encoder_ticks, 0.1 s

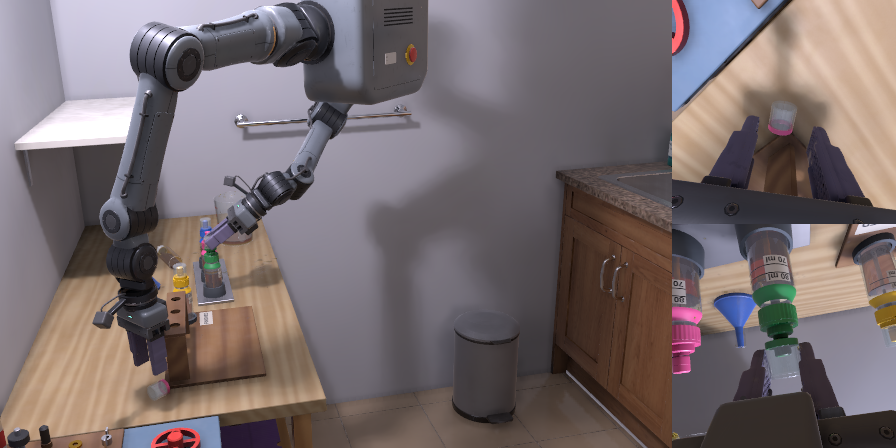R joints 43 0 -117 88 29 -53 -122, 317 231 152, 58 58 -58, -71 71 0, 29. L joints 54 95 -129 87 -16 8 -11, 92 649 80, -1 -4 -100, 99 -11 0, 46. Torso joints 657. Base. Camera -843 1400 717, 53 -79 -31, -84 -55 -3
2534,2047,716,3047,2375,1447,658,29,2659,3124,581,3038,1870,2136,1925,46,657,0,0,2048

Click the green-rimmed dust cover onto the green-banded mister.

2527,2042,709,3026,2378,1460,663,0,2659,3124,581,3038,1870,2136,1925,46,657,0,0,2048
